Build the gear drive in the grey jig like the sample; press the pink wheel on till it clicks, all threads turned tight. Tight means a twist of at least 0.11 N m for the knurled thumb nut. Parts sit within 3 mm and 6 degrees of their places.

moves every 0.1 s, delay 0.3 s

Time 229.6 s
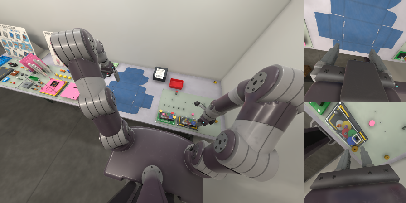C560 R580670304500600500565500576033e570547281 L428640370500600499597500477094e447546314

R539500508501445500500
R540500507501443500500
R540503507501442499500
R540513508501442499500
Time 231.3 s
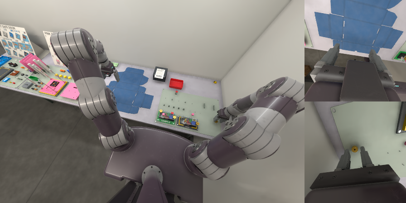C560 R620684313500600499403500524033e597565289 L427640370500600499597500477094e447546314

hold
R499499499
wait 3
R500504499
R501508498501501500500
R501510498
R501508499
R500505499
hold
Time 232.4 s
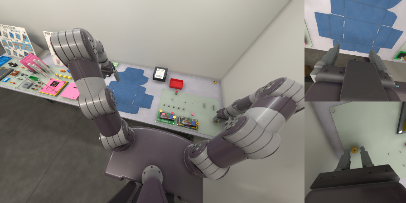C560 R621686312500600500403499525033e598567289 L427640370500600499597500477094e447546314

hold
hold
hold
R500499499500500499467
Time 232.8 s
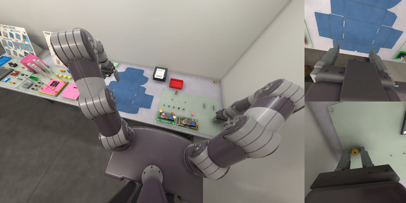C560 R621688312500600500403499525033e598568290 L427640370500600499597500477094e447546314

hold
hold
hold
R500496500
R499489500
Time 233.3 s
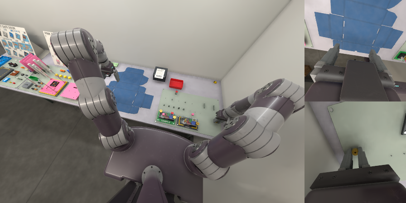C560 R621688312500600500403500525020e598568290 L427640370500600499597500477094e447546314

R497478499500497500500
R494465499500492501500
R485462499500481501500
R473469500500465500500
R464482501500452500500
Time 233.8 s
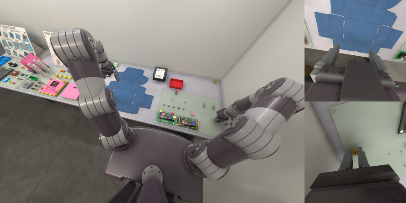C560 R620682312501600500402500522020e594561287 L427640370500600499597500477094e447546314

R459492502499446501500
R457498502499443501500
R457500502500442501500
R457500502500441501500
